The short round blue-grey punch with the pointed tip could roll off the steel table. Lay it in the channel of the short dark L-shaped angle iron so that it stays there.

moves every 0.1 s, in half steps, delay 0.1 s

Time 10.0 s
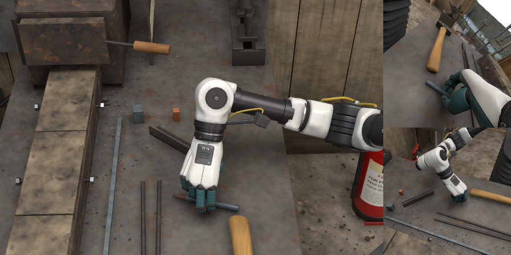C544 R505759468500600499475499403010t516537621i523562624m506562623r490540561l479540555e581734496

R502498500t501512496l500500498
R502486500m500492498r500501497l500500498
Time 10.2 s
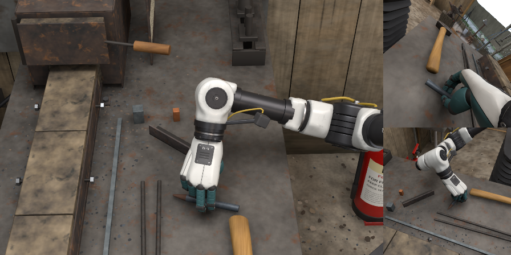C544 R505759468500600499475499403009t516537622i523562624m506562623r490540560l479540554e581734496

R500466504498502500500t501513496i500492498l500501498
R496436522492506505500
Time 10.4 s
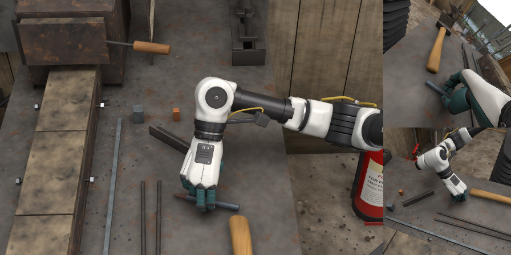C544 R505756469500600499475499403009t516537622i523561624m506561624r490540558l479540552e580733497

R492418543487512507500
R488428565479518512500t501515495i499491498m499491497r500501499l500501499
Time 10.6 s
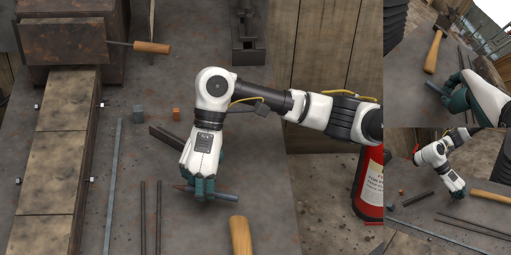C544 R504748473498600495471494404009t516536622i524561624m507561624r490541557l478541552e581728501

R485452578475520514500
R484472588473524515500
